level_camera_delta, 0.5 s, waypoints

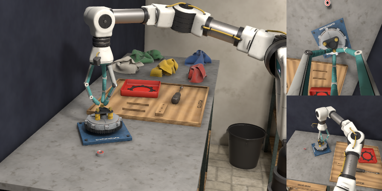R -135 496 1314, 0 100 0, -82 0 57, 16, tips 0 -14 200, 13 7 199, -12 7 200. Base. Camera 609, 1 34 94, 100 -2 0

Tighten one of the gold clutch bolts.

R500507500500392500500t500501499i500500500m500500500
